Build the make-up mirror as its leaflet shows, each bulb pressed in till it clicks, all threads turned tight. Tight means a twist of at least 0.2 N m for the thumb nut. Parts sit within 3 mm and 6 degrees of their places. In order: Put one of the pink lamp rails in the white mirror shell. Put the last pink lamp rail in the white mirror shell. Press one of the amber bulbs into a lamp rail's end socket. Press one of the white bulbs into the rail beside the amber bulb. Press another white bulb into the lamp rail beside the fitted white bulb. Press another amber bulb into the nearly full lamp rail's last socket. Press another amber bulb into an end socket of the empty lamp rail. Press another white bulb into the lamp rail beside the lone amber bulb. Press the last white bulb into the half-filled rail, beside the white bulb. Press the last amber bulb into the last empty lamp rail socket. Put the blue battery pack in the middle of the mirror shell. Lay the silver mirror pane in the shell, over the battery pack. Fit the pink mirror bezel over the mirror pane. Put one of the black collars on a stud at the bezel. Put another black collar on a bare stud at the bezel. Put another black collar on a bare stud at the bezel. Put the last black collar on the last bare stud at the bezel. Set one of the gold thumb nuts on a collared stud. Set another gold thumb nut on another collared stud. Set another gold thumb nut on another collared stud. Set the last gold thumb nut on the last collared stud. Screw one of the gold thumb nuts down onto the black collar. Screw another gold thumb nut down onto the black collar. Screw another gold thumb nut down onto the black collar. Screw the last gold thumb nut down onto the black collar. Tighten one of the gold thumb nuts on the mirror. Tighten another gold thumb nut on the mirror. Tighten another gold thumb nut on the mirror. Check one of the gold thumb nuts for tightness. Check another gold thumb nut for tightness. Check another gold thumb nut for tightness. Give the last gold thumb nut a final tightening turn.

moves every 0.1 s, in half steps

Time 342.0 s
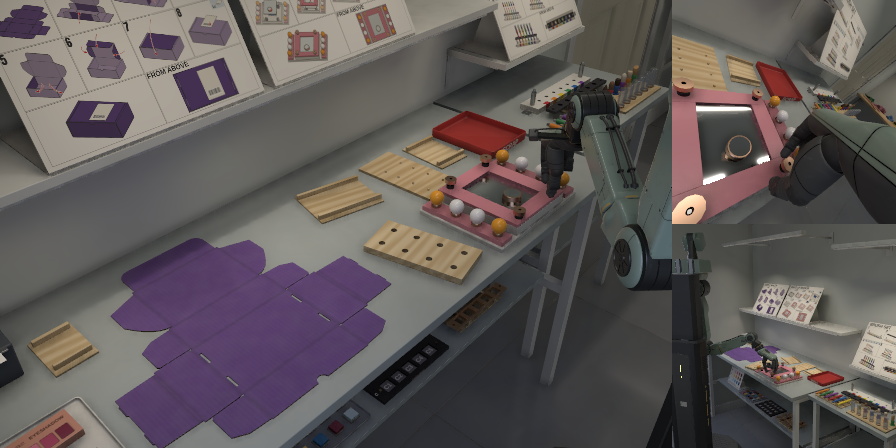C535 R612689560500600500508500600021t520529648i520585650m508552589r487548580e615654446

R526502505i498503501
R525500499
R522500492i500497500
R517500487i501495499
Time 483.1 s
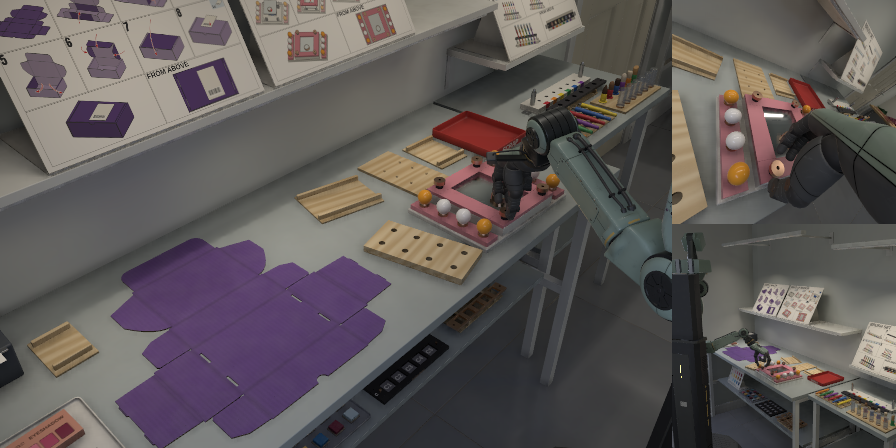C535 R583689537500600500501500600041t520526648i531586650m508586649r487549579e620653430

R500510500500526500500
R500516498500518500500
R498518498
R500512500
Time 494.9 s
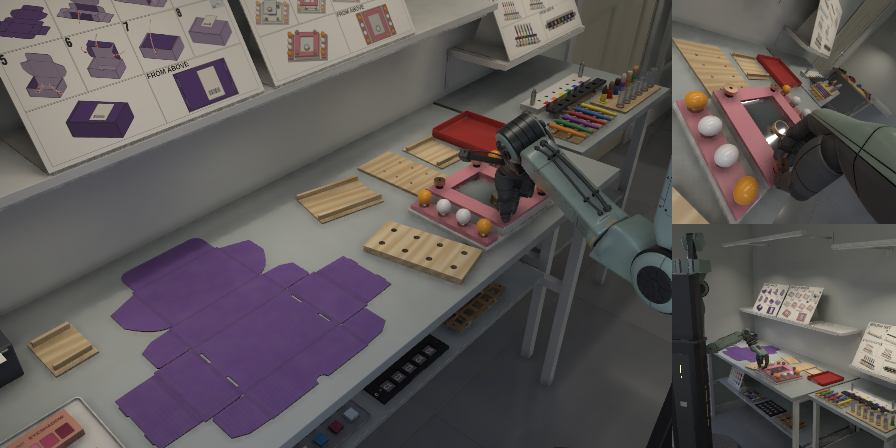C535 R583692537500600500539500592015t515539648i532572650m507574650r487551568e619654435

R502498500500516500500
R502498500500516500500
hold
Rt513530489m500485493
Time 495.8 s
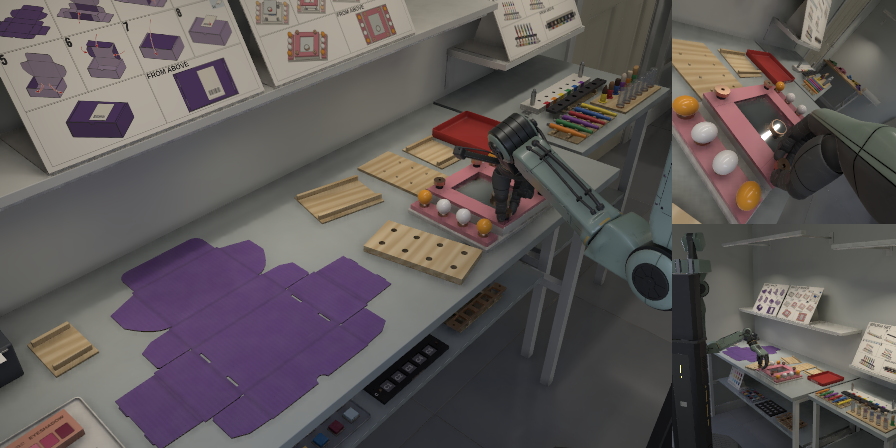C535 R582692537500600500547500589015t522539648i531571649m507575650r487552567e618654437

Rt506529489
Rt503518494i498491497m500490496
R504498499500504500500t500503499i500498499m500498499
Rt500499500i500501500m500501500
R502500498498502500500
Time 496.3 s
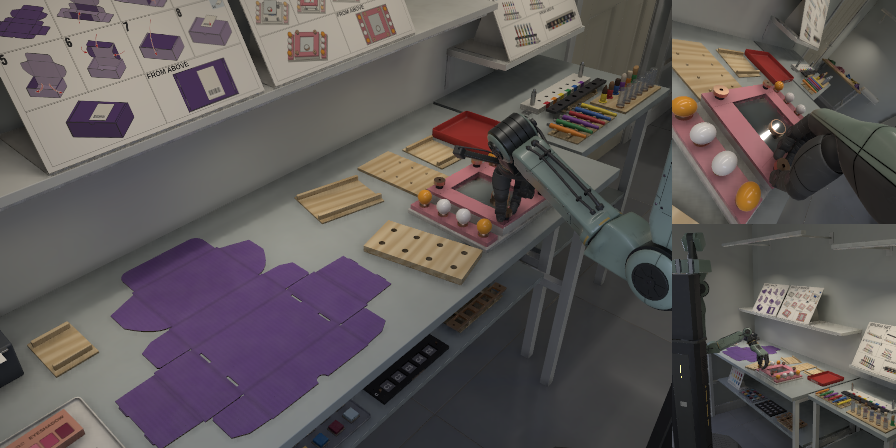C535 R583692537500600500548500588018t522537648i532573649m507576650r487552567e618654437

Rt500500499i499501500
R502500500t500500499m500501500
Rt500497500i499503500m500504500
Rt499492501i499508500m500508500r500498505
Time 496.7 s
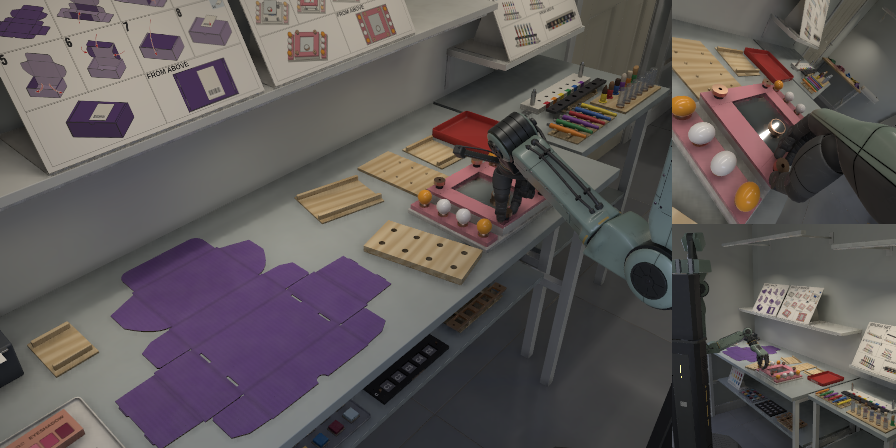C535 R583692537500600500548500588022t522535648i531575650m507578650r487552567e617654438

Rt498489501i499513500m500509500r500497507
Rt498493500i500508500m501505500r500497508
Rr500499507
Rt499500500r500500505
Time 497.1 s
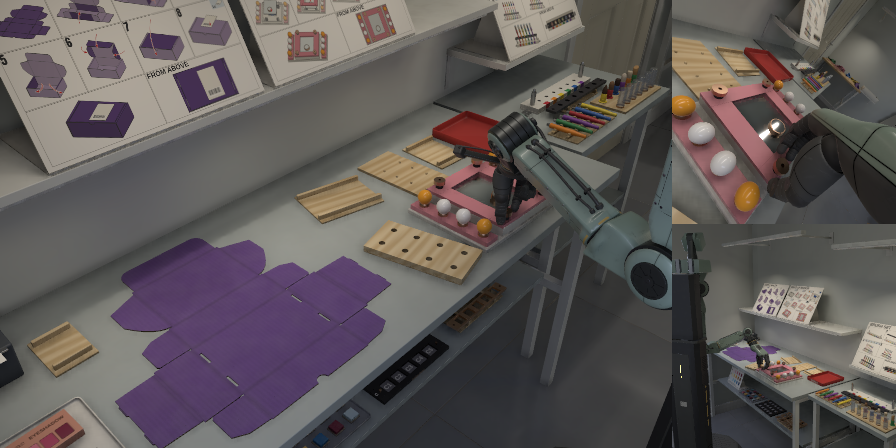C535 R583692537500600499548500588041t520526649i531586650m508586650r487548576e617654438

hold
hold
R500498500r500500501
hold
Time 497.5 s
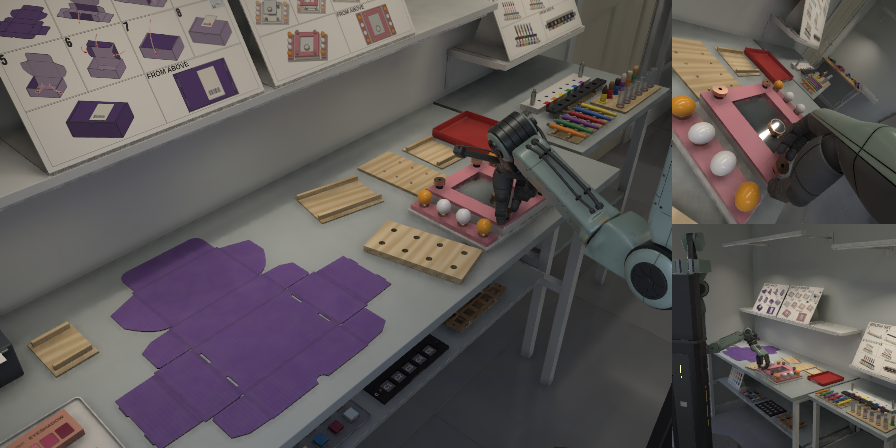C535 R583692537500600500548500588041t520526649i531586650m508586650r487548579e617654438

hold
hold
R500486500t500498500i500502500m500503500
R500468498t500494500i500506500m500507500
R501446496t500491500i500509500m500509500
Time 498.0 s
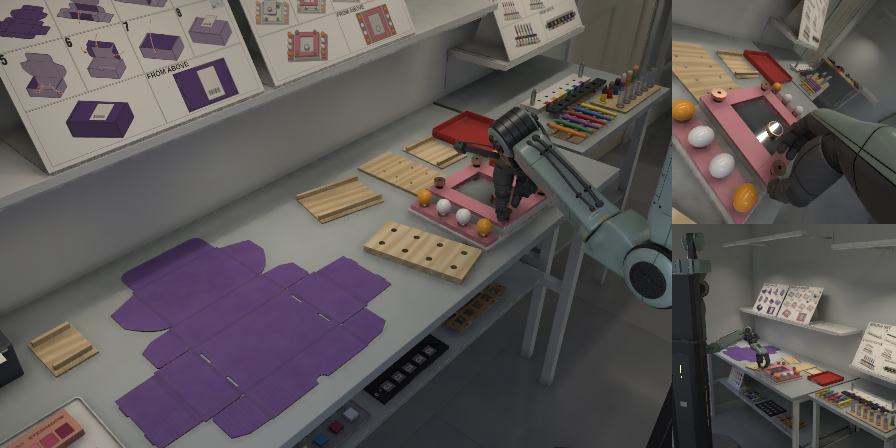C535 R583689537500600500548500588046t520524649i531589650m508589650r487548580e617654438

R503428494t500489500i500510500m500510500
R507418487t500491500i500508500m500508500
R513416476
R520430459
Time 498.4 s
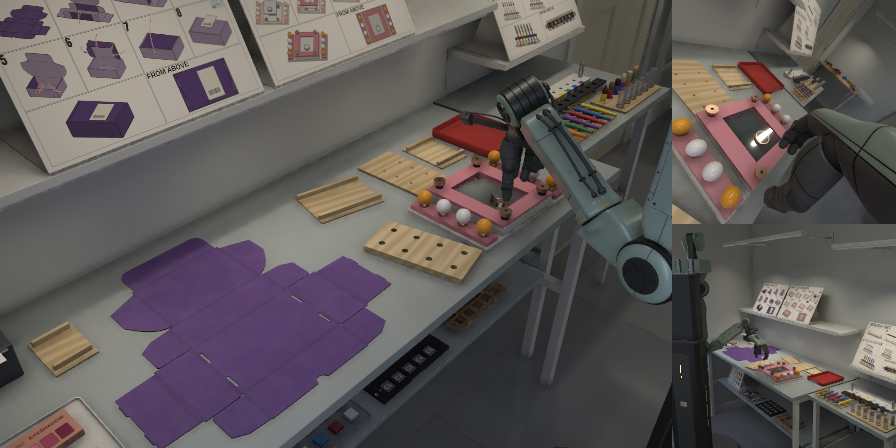C535 R585672534500600500548500588068t520513649i531599650m508600650r487548580e615654441

R526450448
R523474454
R517492465
R510500482
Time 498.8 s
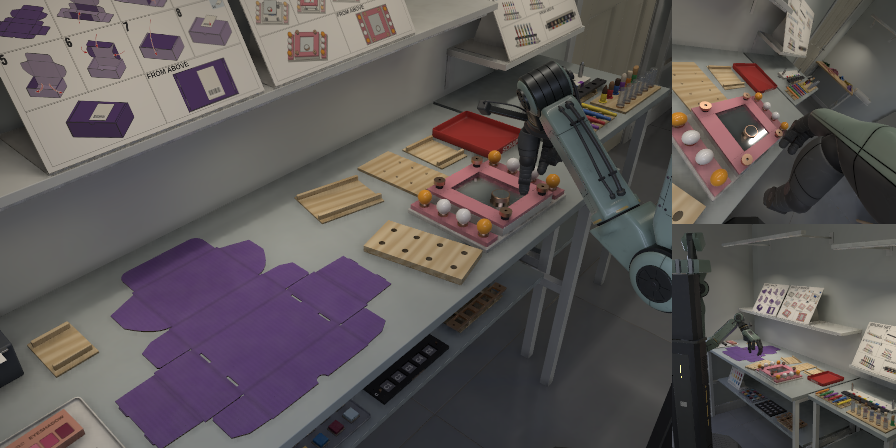C535 R590664525500600500548500588069t520512649i531600650m508600650r487548580e619654436

hold
hold
hold
hold
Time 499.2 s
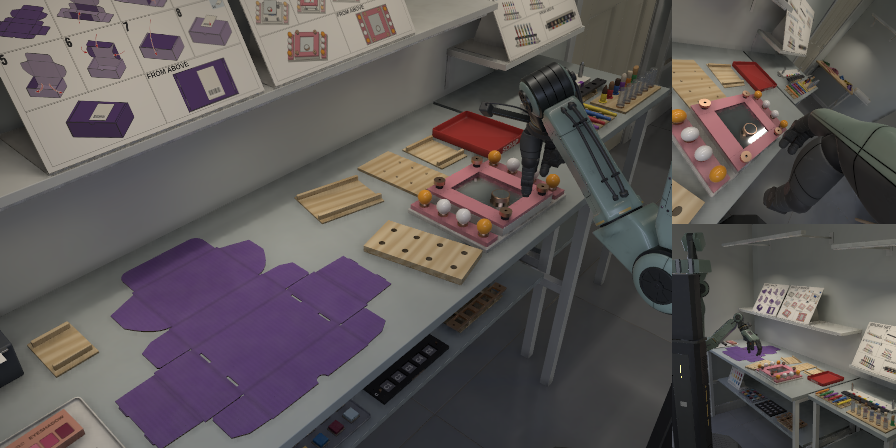C535 R590665524500600500548500588069t520512649i531600650m508600650r487548580e619654435

hold
hold
hold
hold
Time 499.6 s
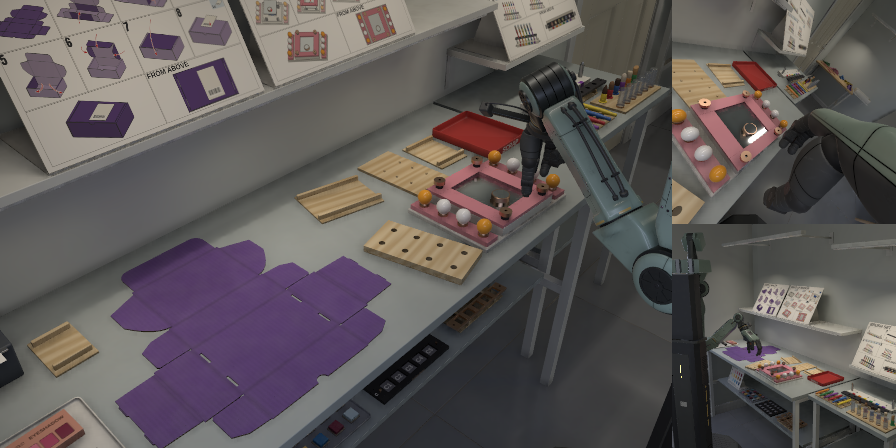C535 R590665524500600500548500588069t520512649i531600650m508600650r487548580e619654435

hold
hold
hold
hold
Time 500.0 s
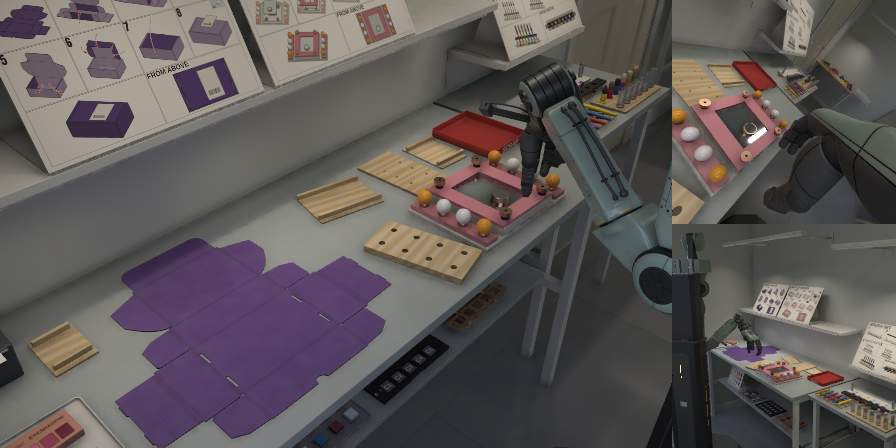C535 R590665524500600499548500588069t520512649i531600650m508600650r487548580e619654435

done
